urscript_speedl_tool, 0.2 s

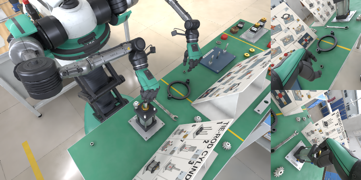R 0 581 387, -28 92 -28, 73 1 -69, 3, tips 16 34 125, 16 60 126, 7 45 63, -10 42 56, -22 41 51. L 237 688 664, -13 99 -3, -24 0 97, 21, tips 15 -21 124, 15 -72 125, 6 -43 73, -10 -40 66, -21 -39 59. Base. Camera 733, -6 80 60, 100 8 0

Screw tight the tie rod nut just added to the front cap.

speedl(in_tool([-0.002, -0.004, 0.005, -0.78, 0.01, -1.94]), a=5) # right
rq_move(239) # right
set_thumb([0.001, -0.013, 0.000]) # right
set_index([-0.001, 0.010, -0.001]) # right
set_middle([0.000, 0.000, 0.000]) # right
set_ring([0.000, 0.000, 0.000]) # right
set_little([0.000, 0.000, 0.000]) # right
speedl(in_tool([0.000, 0.000, 0.000, 0.00, 0.00, 0.00]), a=5) # left
rq_move(199) # left
set_thumb([0.000, 0.000, 0.000]) # left
set_index([0.000, 0.000, 0.000]) # left
set_middle([0.000, 0.000, 0.000]) # left
set_ring([0.000, 0.000, 0.000]) # left
set_little([0.000, 0.000, 0.000]) # left
set_base([0.000, 0.000, 0.00])
